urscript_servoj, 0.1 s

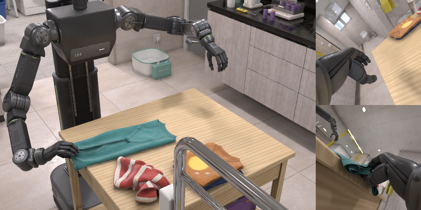R joints 7 31 -3 65 144 -73 -113, 495 -259 835, 51 77 -38, 21 31 93, 12, tips 13 31 102, 18 53 104, 3 58 105, -10 55 103, -23 58 92. L joints -7 71 19 116 59 -59 21, 500 427 1022, 26 0 -97, -97 0 -26, 40, tips 12 -13 104, 18 -66 105, 3 -66 105, -10 -66 102, -23 -68 92. Torso joints 719. Base. Camera 1723 -670 1776, -73 47 -50, 54 84 -1
servoj([0.1151, 0.5414, -0.0566, 1.1289, 2.5211, -1.2761, -1.9684]) # right
rq_move(216) # right
set_thumb([0.013, 0.031, 0.102]) # right
set_index([0.018, 0.053, 0.104]) # right
set_middle([0.003, 0.058, 0.105]) # right
set_ring([-0.010, 0.055, 0.103]) # right
set_little([-0.023, 0.058, 0.092]) # right
servoj([-0.1273, 1.2380, 0.3312, 2.0180, 1.0350, -1.0219, 0.3747]) # left
rq_move(129) # left
set_thumb([0.012, -0.013, 0.104]) # left
set_index([0.018, -0.066, 0.105]) # left
set_middle([0.003, -0.066, 0.105]) # left
set_ring([-0.010, -0.066, 0.102]) # left
set_little([-0.023, -0.068, 0.092]) # left
set_torso([0.719])
set_base([0.000, 0.000, 0.0000])

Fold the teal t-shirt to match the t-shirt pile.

servoj([0.1116, 0.5522, -0.0676, 1.1313, 2.5381, -1.2731, -1.9754]) # right
rq_move(214) # right
set_thumb([0.013, 0.032, 0.102]) # right
set_index([0.018, 0.052, 0.104]) # right
set_middle([0.003, 0.057, 0.105]) # right
set_ring([-0.010, 0.052, 0.103]) # right
set_little([-0.023, 0.055, 0.092]) # right
